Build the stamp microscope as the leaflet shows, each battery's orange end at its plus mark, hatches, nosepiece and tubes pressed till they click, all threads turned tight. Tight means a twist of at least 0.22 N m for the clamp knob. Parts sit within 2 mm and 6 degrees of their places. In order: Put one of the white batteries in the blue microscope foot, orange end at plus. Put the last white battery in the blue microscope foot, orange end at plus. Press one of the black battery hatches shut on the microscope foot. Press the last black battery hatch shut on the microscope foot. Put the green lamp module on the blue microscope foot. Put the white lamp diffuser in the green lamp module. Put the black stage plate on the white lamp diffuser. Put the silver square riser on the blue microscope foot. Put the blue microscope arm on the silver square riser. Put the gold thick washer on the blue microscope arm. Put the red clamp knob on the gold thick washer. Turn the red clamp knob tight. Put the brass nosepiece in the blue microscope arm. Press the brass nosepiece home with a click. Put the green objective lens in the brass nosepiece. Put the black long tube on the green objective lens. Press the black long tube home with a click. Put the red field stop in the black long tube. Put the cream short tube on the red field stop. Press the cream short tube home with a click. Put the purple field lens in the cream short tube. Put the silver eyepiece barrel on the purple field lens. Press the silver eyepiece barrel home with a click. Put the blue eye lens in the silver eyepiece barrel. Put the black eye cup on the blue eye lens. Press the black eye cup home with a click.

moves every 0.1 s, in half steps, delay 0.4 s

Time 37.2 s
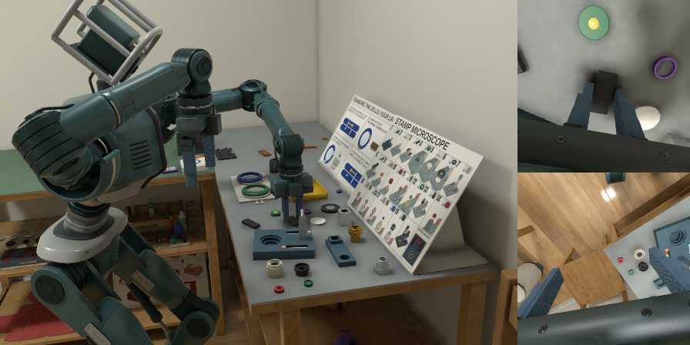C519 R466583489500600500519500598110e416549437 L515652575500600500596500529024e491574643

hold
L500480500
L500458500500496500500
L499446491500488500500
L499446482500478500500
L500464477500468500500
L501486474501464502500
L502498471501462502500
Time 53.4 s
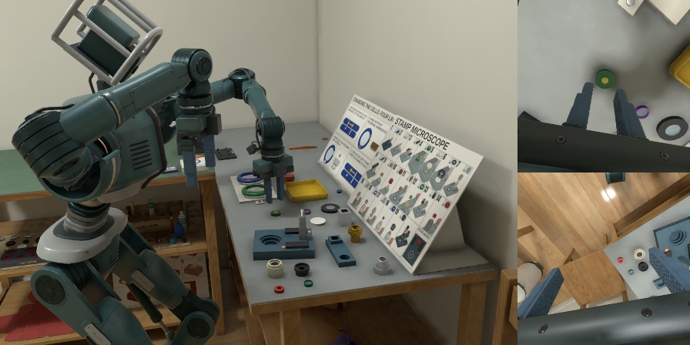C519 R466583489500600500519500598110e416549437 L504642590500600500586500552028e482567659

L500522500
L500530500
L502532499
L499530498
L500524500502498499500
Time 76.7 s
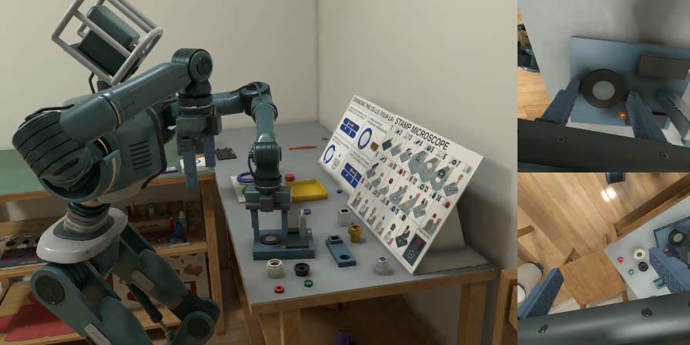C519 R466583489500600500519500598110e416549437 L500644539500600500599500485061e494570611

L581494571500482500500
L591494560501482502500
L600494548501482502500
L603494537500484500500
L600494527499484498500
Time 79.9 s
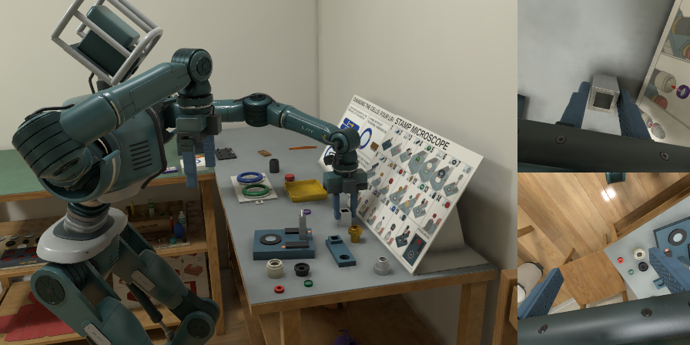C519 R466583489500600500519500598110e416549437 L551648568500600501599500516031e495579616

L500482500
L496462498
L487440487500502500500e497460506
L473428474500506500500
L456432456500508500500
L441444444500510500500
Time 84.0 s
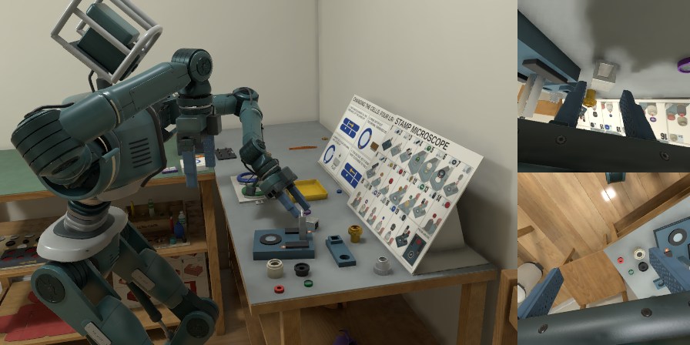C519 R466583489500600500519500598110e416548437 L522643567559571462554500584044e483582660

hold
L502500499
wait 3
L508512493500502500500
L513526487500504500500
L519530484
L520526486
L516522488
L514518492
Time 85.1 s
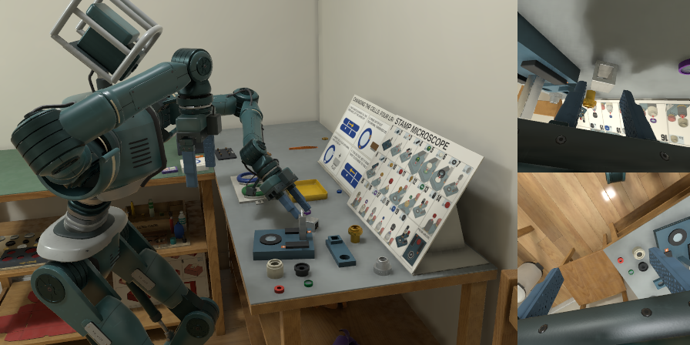C519 R466583489500600500519500598110e416548437 L523644566559571462554500584044e483583659

L509510495
L505504497
hold
hold
L500500500
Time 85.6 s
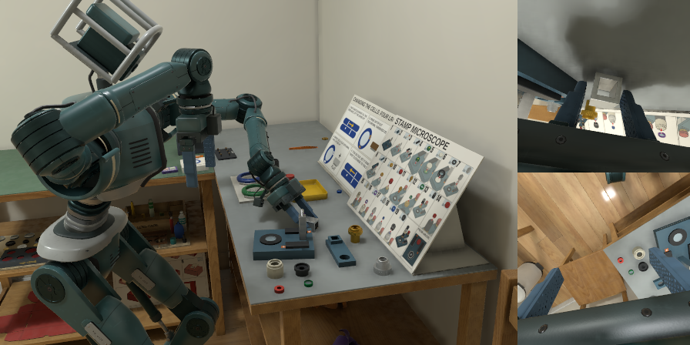C519 R466583489500600500519500598110e416548437 L527651563559571461555500583044e485587655

hold
L500500500500500500476
hold
hold
hold
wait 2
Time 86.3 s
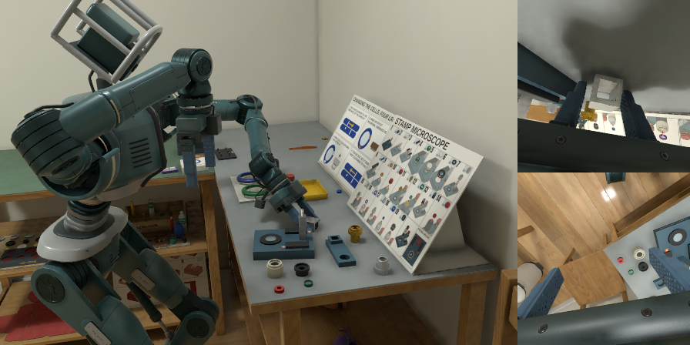C519 R466583489500600500519500598110e416548437 L528651562559571461555500583040e486587654

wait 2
L500490500
L500480500
L500472500e501480502
L500474500505506497500e503474501
L500482500527532482500e506464494
L499494498549558469500e509458488
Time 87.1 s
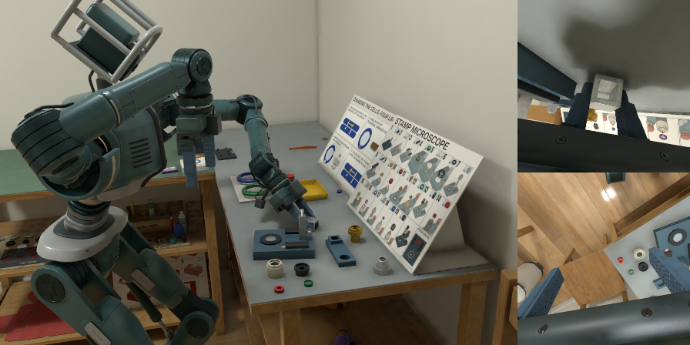C519 R466583489500600500519500598110e416548437 L528651562559571461555500583029e486587654

L499498498560572460500
L500500500562574459500e509448476
L500500500563574461500e507454480
L500498500563574461500e503482489
L500500500563574461500e501494497
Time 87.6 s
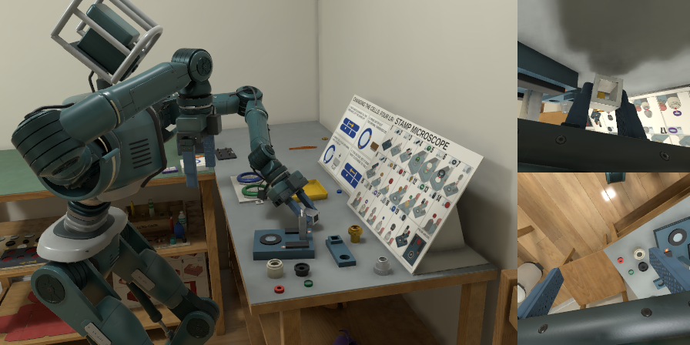C519 R466583489500600500519500598110e416548437 L528645562559571461571478567029e487579653

L500502500563574461500e501500497
L500500500563574458500e501500497
L500498500563574458500e501498497
L500500500563574461500e501496495
L500500500563574461500e500500500
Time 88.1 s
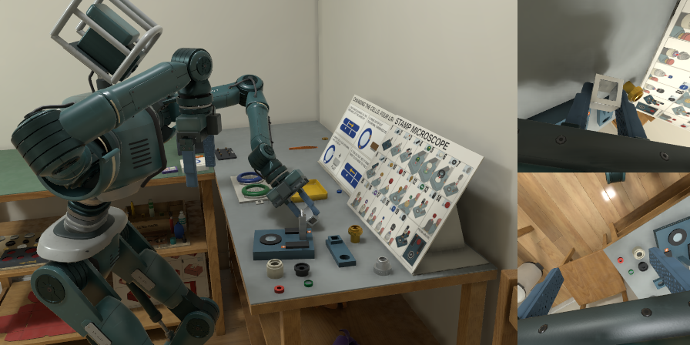C519 R466583489500600500519500598110e416548437 L528645562559571460572432485029e488571650

L500500500563574461500e500504500
L498500501564576460500e499502503
L500500500563576458500e500498500
L500502500558570461500e501496497
L500512500537544476500
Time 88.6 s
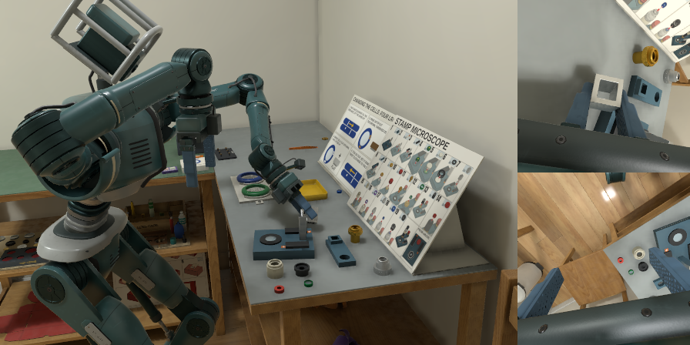C519 R466583489500600500519500598110e416548437 L528645562559571461509446417029e488570649

L500522500
L500522500e502526499
L500516500500500500500e500524504
L501510502e499520505
Le498518504
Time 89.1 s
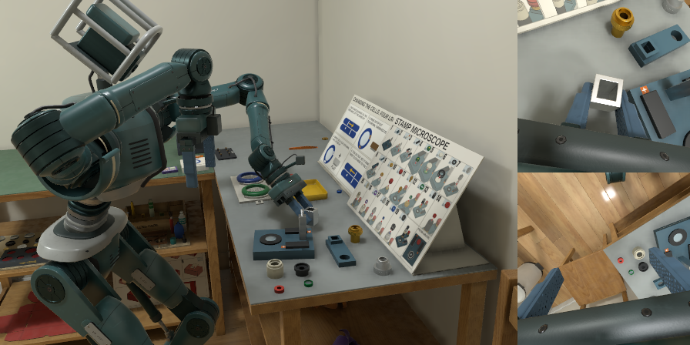C519 R466583489500600500519500598110e416548437 L528646562559571460445499417029e488570649

L500502500
hold
hold
hold
L500502500500500500513
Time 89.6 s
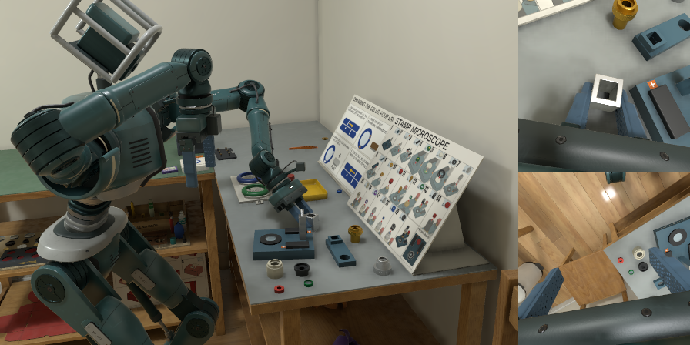C519 R466583489500600500519500598110e416549437 L528651562558571461444500417029e488576650

hold
hold
hold
hold
hold
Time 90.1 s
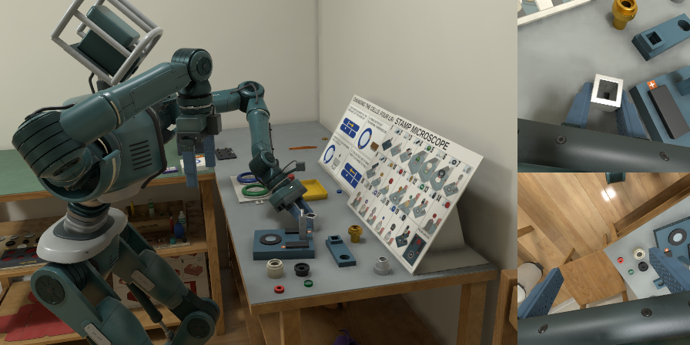C519 R466583489500600500519500598110e416549437 L528651562558571460444500417033e488576650

L500480500
L500458500
L500438500503500505500
L498436501509500511500
L497458499514500520500
L498488501518500527500
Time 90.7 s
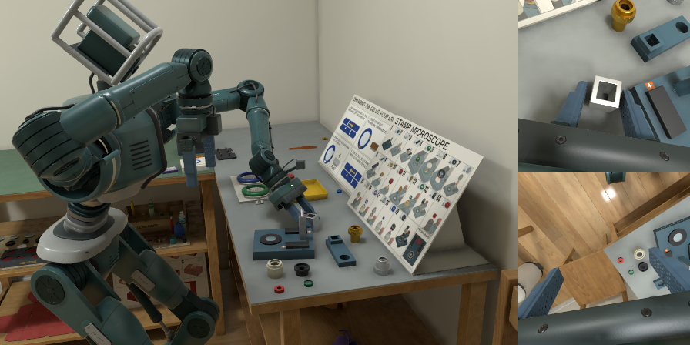C519 R466583489500600500519500598110e416549437 L528648562559571460444500417042e488575650

L500500500520500530500
L500502500521500532500
L498502501519500533500
L496500500519500533500
L496500500520500534500
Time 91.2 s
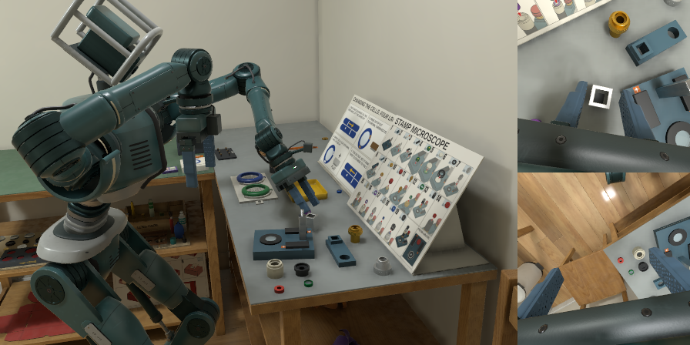C519 R466583489500600500519500598110e416549437 L528637562546583469445500417042e487561647

L497500502521500532500
L497500502520502530500
L497500502518502527500
L497498499512500521500
L499498498507500512500
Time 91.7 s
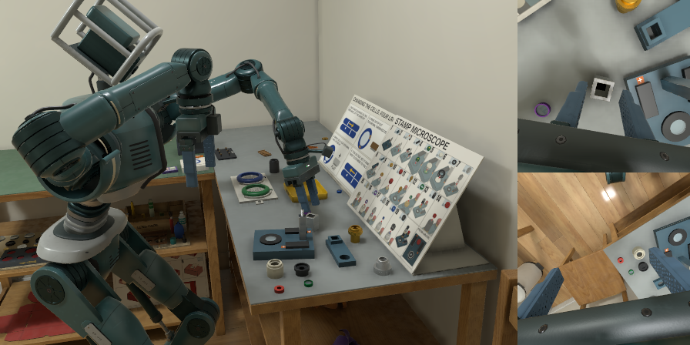C519 R466583489500600500519500598110e416549437 L528638563519597487445500417042e490558636

L500500500504500507500
hold
hold
hold
L501514502502498499500e501502495
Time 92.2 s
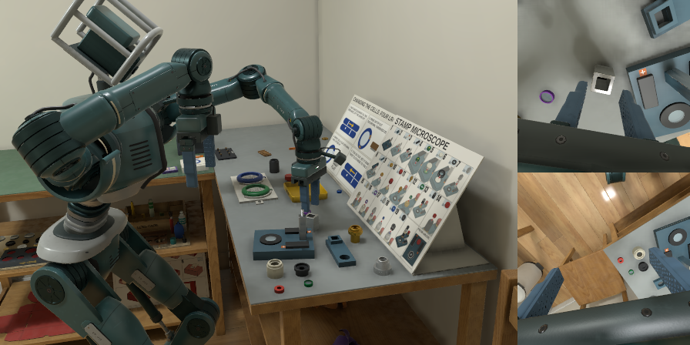C519 R466583489500600500519500598110e416549437 L527637563501600499444500417042e492560627

L501528502e502506492
L501538502
L501538502500498500500
L501534502
L500524500
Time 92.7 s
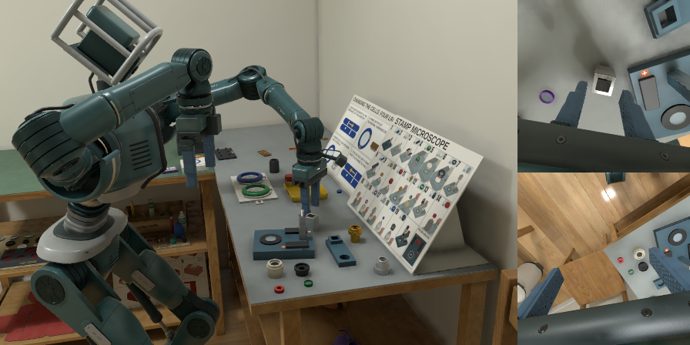C519 R466583489500600500519500598110e416549437 L527639563500600500445501417042e492561626

L500514500
L500508500
hold
hold
hold
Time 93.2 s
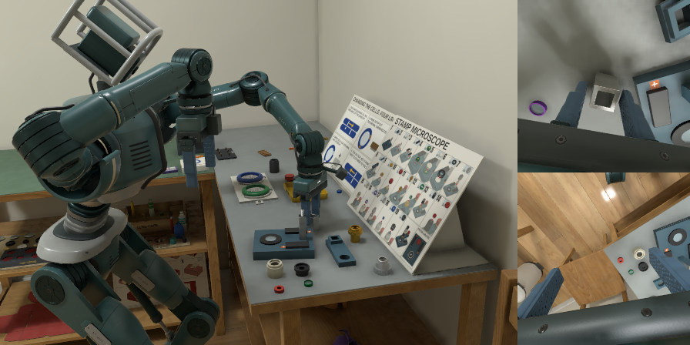C519 R466583489500600500519500598110e416549437 L528647563500600501445501416042e493565625

L500500500500500500478
hold
hold
hold
hold
hold
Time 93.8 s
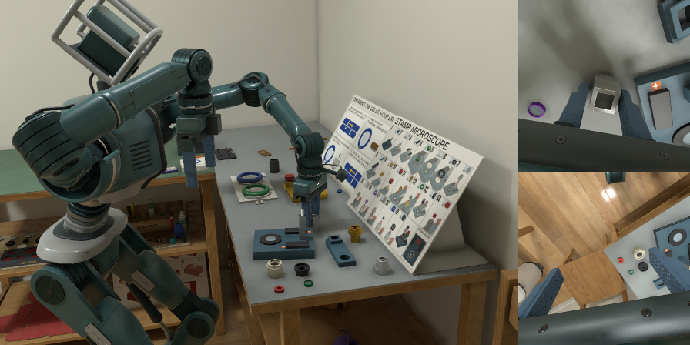C519 R466583489500600500519500598110e416549437 L528648563500600501445501416033e494566624

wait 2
L500478500
L498454497500498500500
L494430482500490500500
L490420467500480500500
L487424450500470500500e492458463
L483438440501464502500e492466451
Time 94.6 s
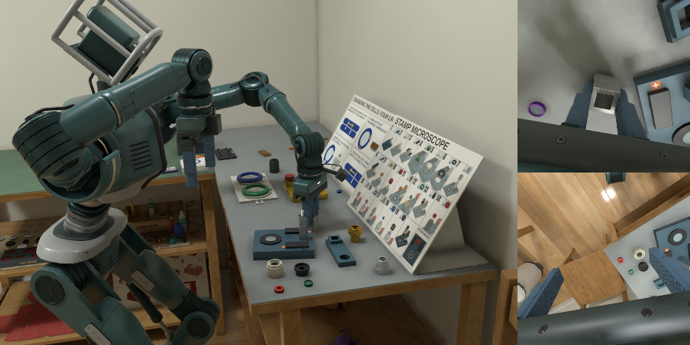C519 R466583489500600500519500598110e416549437 L528647563500600501445501416029e493565625

L481446437500462500500e490468448
L481448437498460501500
L482448438498462501500
L484454445500466500500
L489480462500478500500
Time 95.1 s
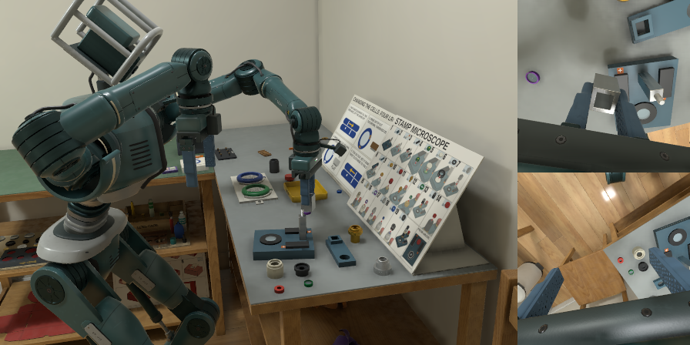C519 R466583489500600500519500598110e416549437 L525628553500600501464501407029e491555618

L494506482500490500500
L499514494498496501500
L501508497500498500500
hold
hold
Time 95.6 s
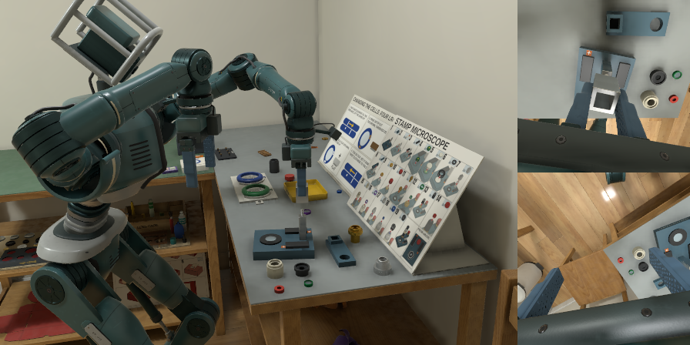C519 R466583489500600500519500598110e416549437 L520616539500600501495501400029e488550606

hold
L499510503
L498522504
L499532503
L500532500
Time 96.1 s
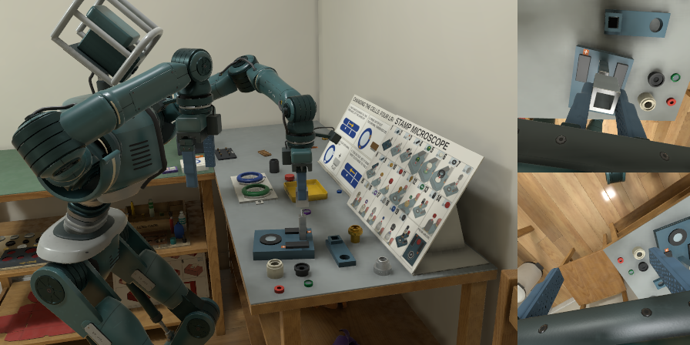C519 R466583489500600500519500598110e416549437 L520618538500600500497500400029e488551605

L500526500
L500518500
L500510500
L500506500
L500502500
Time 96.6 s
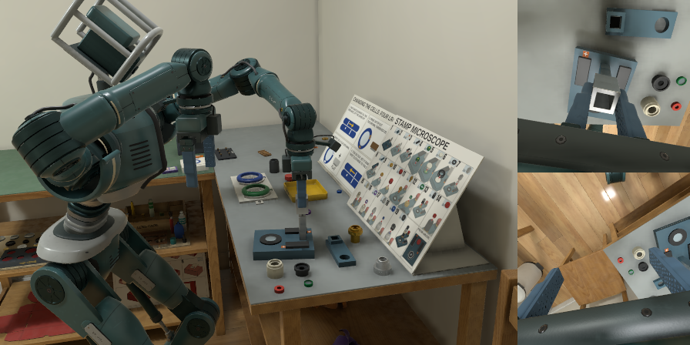C519 R466583489500600500519500598110e416549437 L520624538500600501497501400029e489553605

hold
hold
L500518500
L500538500
L500550500
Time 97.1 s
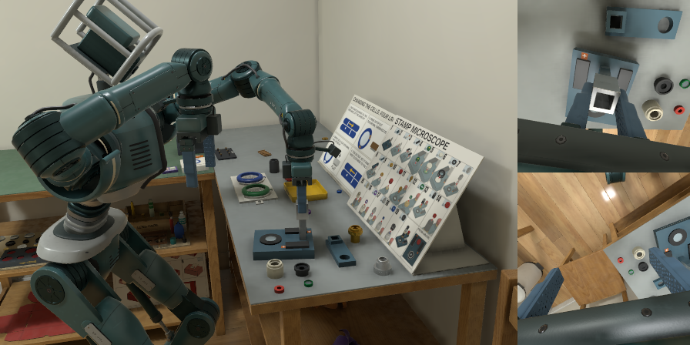C519 R466583489500600500519500598110e416549437 L520627538500600500497500400029e490555605

L500550500e503518494
L500544500
L500534500
L501522502
L500512500
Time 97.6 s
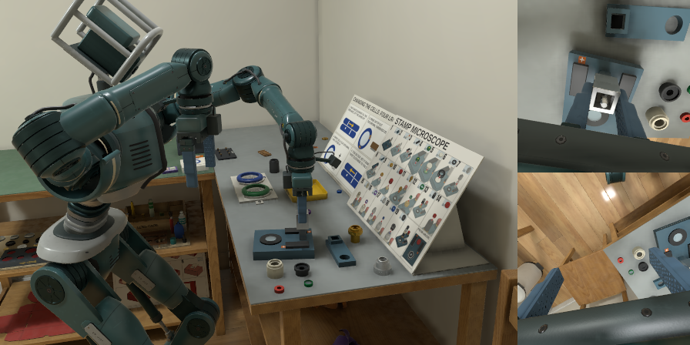C519 R466583489500600500519500598110e416549437 L520635538500600500497500400029e491558604

L500504500
hold
hold
L500500500500498500510
L500500500500498500506
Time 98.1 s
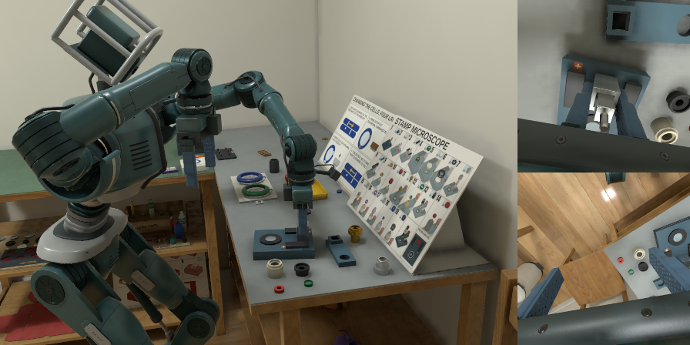C519 R466583489500600500519500598110e416549437 L520642538500600500497500400029e492562603

hold
hold
hold
hold
R511510503500508500460 L500478500
R523522507500516500460 L500456500
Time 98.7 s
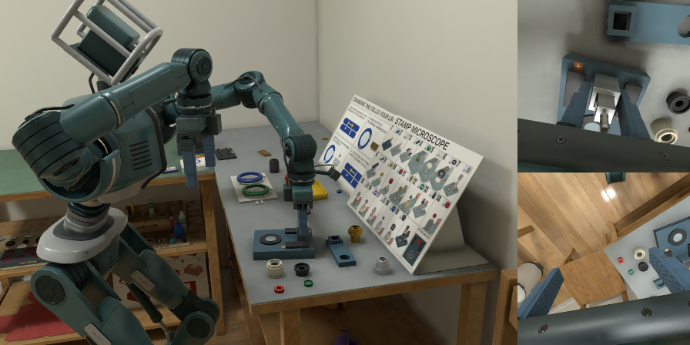C519 R466583489500600500519500598110e416549437 L520642538500600501498501400035e491562603

R535536512500524500460 L500436500
R546546515500532500460 L499428503
R553552515499536498465 L497432506500502500500
R554552517499536498500 L493446516
R555554519500538500500e541498522 L478464545e491462552
R555552519502538499500 L465482579e489460583
